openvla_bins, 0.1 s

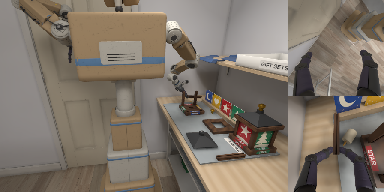R 383 0 1289, 64 65 42, -1 56 -83, 12, tips 0 -14 146, 0 14 146. L -483 -241 1014, 2 94 35, 78 21 -58, 126, tips 0 75 146, 0 -74 147. Base. Camera 543, -1 -93 -36

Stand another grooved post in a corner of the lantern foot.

125 120 126 158 143 140 1 128 130 127 128 125 126 128 128 128 128 128 128 255 128 128 128 128 128 128 128 128 128
